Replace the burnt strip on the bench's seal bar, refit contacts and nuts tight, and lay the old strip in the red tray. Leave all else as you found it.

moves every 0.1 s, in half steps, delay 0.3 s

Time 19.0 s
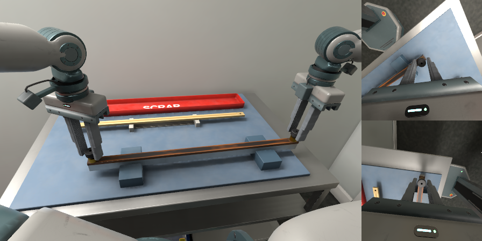C535 R593595377500600500504500400034e676525355 L448595351500600500409500541035e402510282

R501498498500636500500e492474494 L501498498500638500500
R501498498500636500500 L502498497502638501500
R502498497500636500500e492468491 L502498497502638501500e494522505
R502500497500638500500 L501498498500636500500
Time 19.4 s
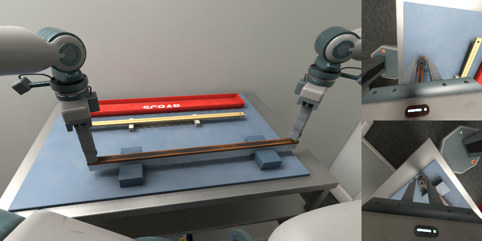C535 R593595377500600500428500431034e675520354 L448595351500600500469500595035e399515282

R501498498500638500500e492470491 L501498498500636500500
R501498498499638502500 L501498498500638500500
R501498498499638502500e490468490 L501498498500638500500
R501498498500638500500 L501498498500638500500e495518506
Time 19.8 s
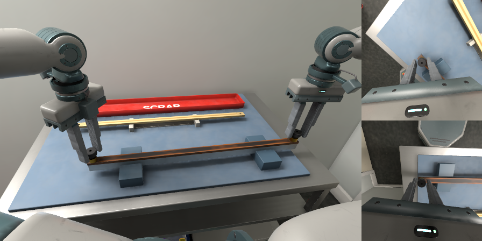C535 R593595377500600500400500506034e674515352 L448595351500600500550500586035e398519283

R501498498500636500500 L501498498500636500500
R501498498500630500500 L501498498500630500500
R503498500502590501500 L501498498500590500500
R504498498500546500465 L504498498500546500465
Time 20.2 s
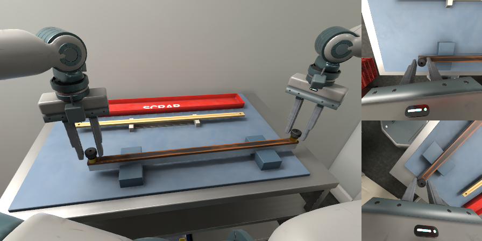C535 R593595377500600500438500579034e672509350 L448595351500600500598500520035e397521283

hold
R501498498500492500500 L501498498500492500500
R501498498500450500500e501508506 L501498498502450501500
R501498498500406500500 L501498498502408501500
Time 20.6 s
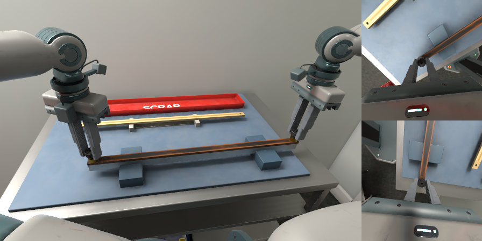C535 R593595377500600500483500599026e671505349 L448595351500600500596500471027e397523284

R501500498500378500500 L501498498500378500500e503490502
R501500498500366500500 L501498498500366500500
R501500498500364500500e510534513 L501498498502362501500
R501500498500362500500 L501498498502362501500
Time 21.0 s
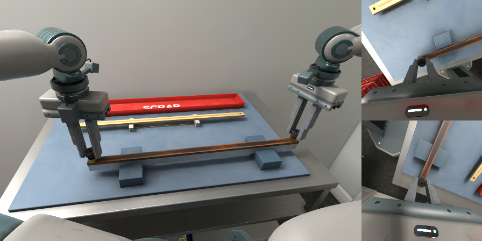C535 R593595377500600500451500587026e671507349 L448595351500600500600500505026e397522283

R501500498500362500500 L501498498500362500500
R501500498500362500500e507530510 L501498498500364500500e506484502
R501500498500364500500 L501498498500364500500
R501500498500364500500 L500498497500362500500
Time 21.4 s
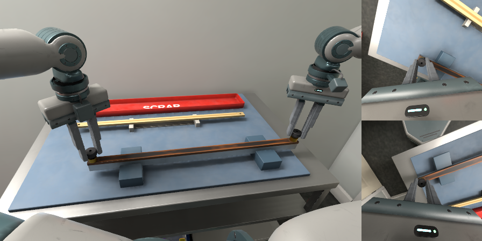C535 R593595377500600500406500533026e673513351 L448595351500600500571500570026e398520283

R501500498500362500500e504530511 L500498497500362500500
R501500498500362500500 L500498497500362500500
R501500498500362500500e504526508 L500498497500362500500e510478503
R501500498499362502500 L501498496500362500500
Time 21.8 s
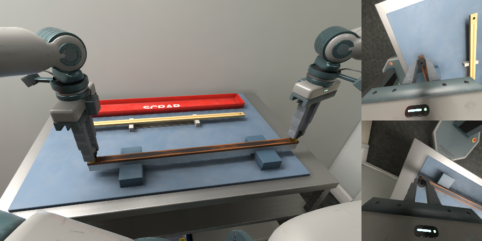C535 R593595377500600500418500443026e674518353 L448595352500600500486500599026e399517283

R501500498499362502500 L501498496500362500500
R501500498500364500500e501526508 L501498496500364500500
R501500498500364500500 L501498496500364500500
R501500498500362500500 L501498496500362500500e516470505
